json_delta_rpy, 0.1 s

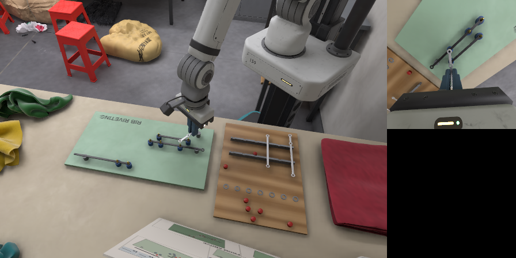R 552 55 63, 0 0 -100, 2 -100 0, 4. Base. Camera 869 408 650, -42 -47 -77, -76 65 2

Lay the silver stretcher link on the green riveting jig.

{"arm": {"position": {"x": 0.2, "y": -0.1, "z": -4.4}, "grip": 0.00}}
